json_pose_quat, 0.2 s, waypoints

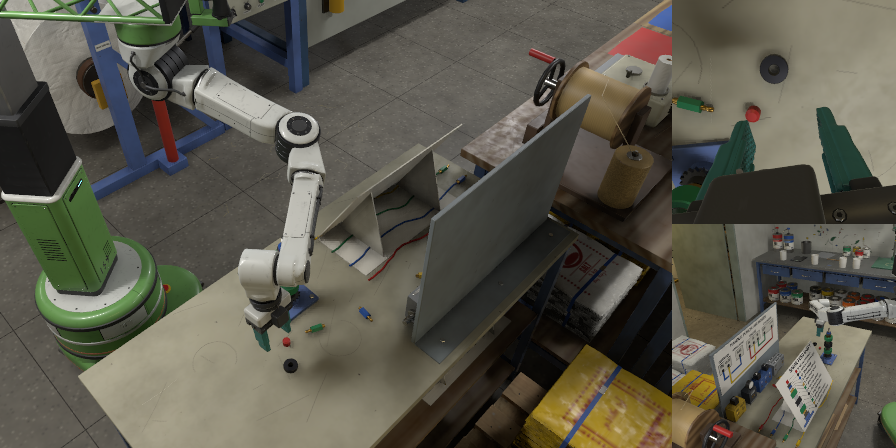R 650 -451 109, 7 -4 -100, -59 -81 -1, 54. Base. Camera 854 -1180 1231, -6 70 -72, 100 9 0
{"arm": {"position": [0.650, -0.451, 0.109], "rotation": [0.006, 0.950, -0.311, 0.040], "gripper": 0.054}, "base": [0.000, 0.000, 0.000]}

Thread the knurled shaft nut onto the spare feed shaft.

{"arm": {"position": [0.681, -0.462, 0.067], "rotation": [0.000, 0.941, -0.338, 0.007]}, "base": [0.000, 0.000, 0.001]}
